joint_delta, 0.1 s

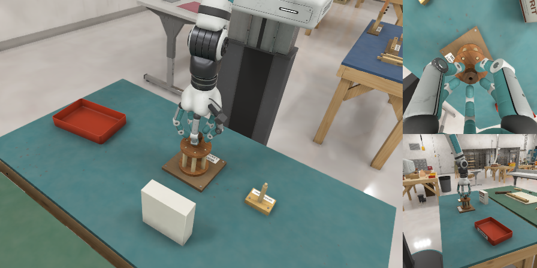R joints -7 47 113 0 20 97, 518 58 134, 0 0 -100, 1 -100 0, 41, tips 0 -29 146, 28 -9 147, 17 23 146, -17 23 147, -27 -9 146. Torso joints 807. Camera 1054 316 617, -70 -33 -63, -49 87 10

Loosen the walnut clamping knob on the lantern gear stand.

R500501498502501761501t500501500i500500500m499499500r500500500l500500500
